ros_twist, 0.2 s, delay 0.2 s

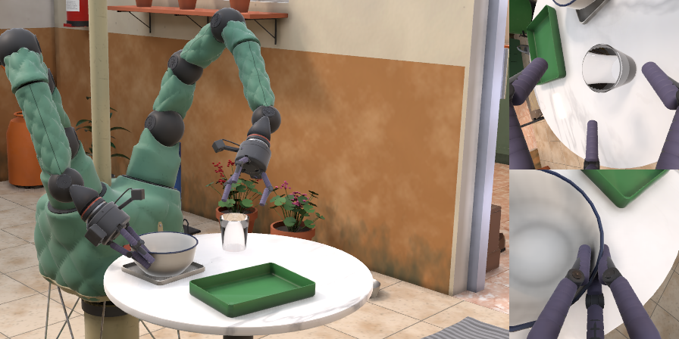R 564 -287 51, 68 39 -62, 73 -40 55, 9. L 517 26 128, 32 -68 -66, -92 -6 -38, 102. Camera 1926 -1319 645, -69 69 -22, 70 71 1

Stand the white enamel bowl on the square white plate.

right_twist: {linear: {x: -0.003, y: -0.003, z: 0.002}, angular: {x: 0.00, y: 0.00, z: 0.00}}
right_gripper: {position: 0.041}
left_twist: {linear: {x: 0.038, y: -0.084, z: -0.086}, angular: {x: 0.00, y: 0.01, z: -0.02}}
left_gripper: {position: 0.102}
